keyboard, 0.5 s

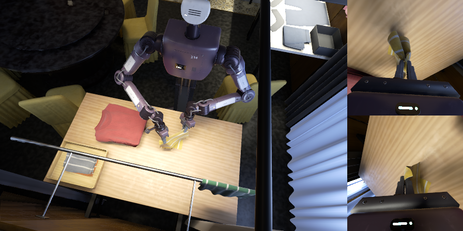R -9 1303 460, 20 89 -42, -49 46 74, 2. L 129 1302 546, -15 92 -35, 54 -22 -81, 8. Base. Camera 2265, 4 89 45, 100 -4 0

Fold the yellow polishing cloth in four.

R> a13 r21 s4 k5 e14 l3 z2 L> d3 r21 s41 k8 e14 l5 x4
